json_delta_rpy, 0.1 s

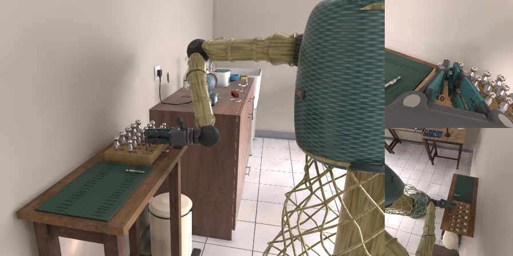R 689 -231 98, 98 -20 -3, -20 -98 0, 9. Camera 631 942 510, -9 -95 -31, -100 9 0

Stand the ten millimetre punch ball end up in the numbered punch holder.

{"arm": {"grip": 0.00}}
